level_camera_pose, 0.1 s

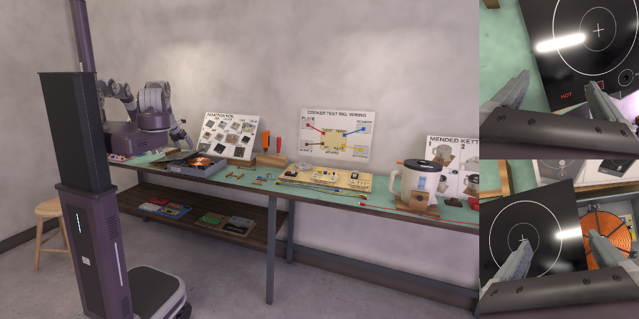R -353 442 1740, 33 85 41, 89 -13 -44, 94. L -550 492 1785, 48 88 0, 60 -33 -73, 94. Base. Camera 575, 0 29 96, 100 1 0
R412610685533585541589487456094 L363623696548588500560467427094 B500500500

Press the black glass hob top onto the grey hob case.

R413614685534585540589486456094 L365626696548588500559468426094
